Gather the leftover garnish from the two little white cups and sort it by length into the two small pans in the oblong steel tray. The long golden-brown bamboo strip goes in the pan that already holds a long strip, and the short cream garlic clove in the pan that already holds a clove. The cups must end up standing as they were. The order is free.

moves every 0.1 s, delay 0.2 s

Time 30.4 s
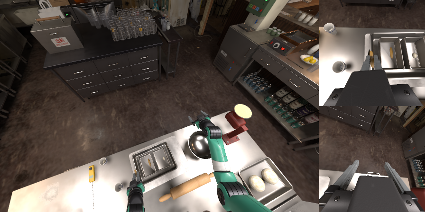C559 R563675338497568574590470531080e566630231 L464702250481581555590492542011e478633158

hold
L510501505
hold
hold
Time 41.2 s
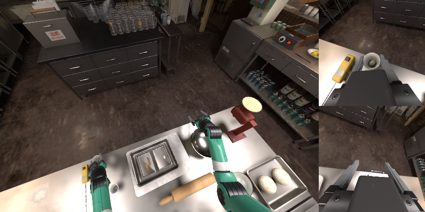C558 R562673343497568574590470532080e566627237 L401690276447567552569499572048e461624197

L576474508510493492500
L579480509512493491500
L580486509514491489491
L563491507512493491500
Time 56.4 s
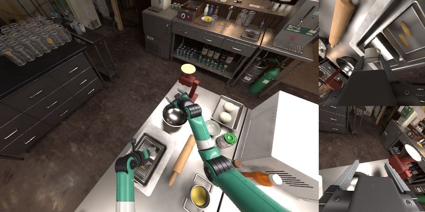C559 R522644362475553581581466548080e555619254 L490680282533586538414544474043e475626199

hold
L500501501499495497500
L500503503499490494500
L500506504498484490500
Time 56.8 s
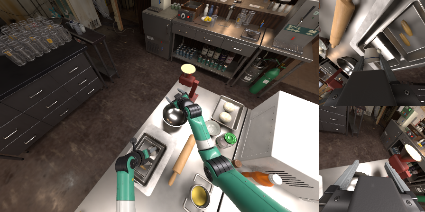C559 R522644362475553581581466548080e556618254 L490680282534586538414545475043e475625199

L501508505497479486500
L501509506496476483500
L500509506496475482500
L499508506495475482500
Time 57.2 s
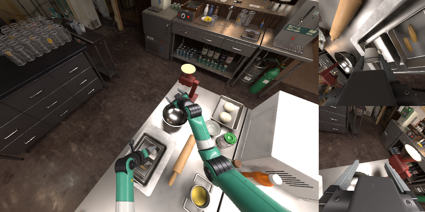C559 R522644362475553581581466548080e556618254 L490681284536584541425552460043e475626199

L499507505495475481500
L498506505495475480500
L498505504495476480500
L497504504494476480500
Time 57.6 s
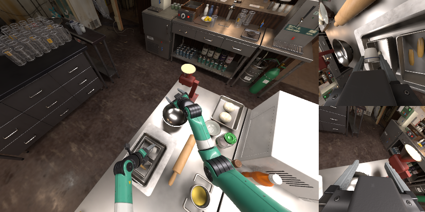C559 R522644362475553581581466548080e556618254 L490684285540579547446561442043e474626197

L497504503494477479500
L496503503493477479500
L496503503493478478500
L495502502493478478500
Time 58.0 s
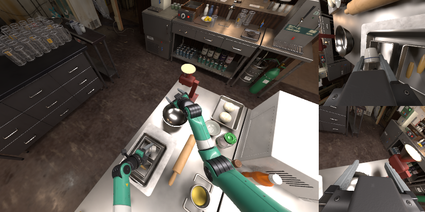C559 R522644362475553581581466548080e556618254 L489685287544572554481566427043e473627196

L496501502493479478500
L495501501493479477500
L496501500493480477500
L496502500492480476500
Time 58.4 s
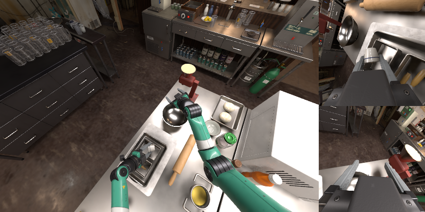C559 R522644362475553581581466548080e556619254 L488686287547565559514561422043e472627195

L496502499492481476500
L496503499492481475500
L497503499492482475500
L497503499492482475500
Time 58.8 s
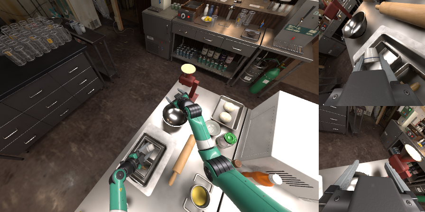C559 R522644362475553581581466548080e555618254 L487686287550558564544547423043e471628194

L497503499492483475500
L498503498492486478500
L498502498494489482500
L499501499496493489500
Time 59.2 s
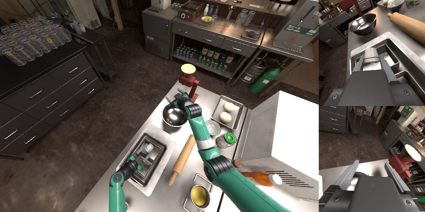C559 R522644362475553581581466548080e556619254 L486688287552550569568525431043e470628193

hold
hold
hold
hold
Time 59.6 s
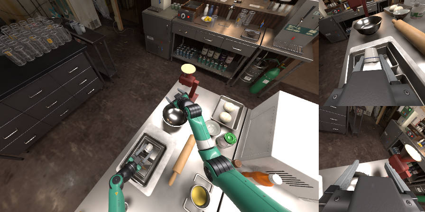C559 R522644362475553581581466548080e556618254 L486688287552547571575514436043e469627193

L501492500501503510500
L500483499502506520500
L497476497503509530500
L491474494504510535500
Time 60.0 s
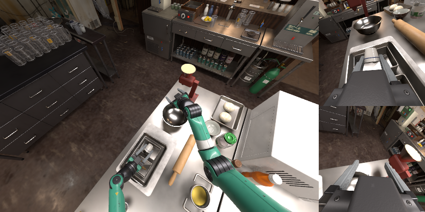C559 R522644362475553581581466548080e556619254 L486687287551548571574516435043e470628193

L484476489505511537500
L477480483504513538500
L468486476504514538500
L459490469503515538500
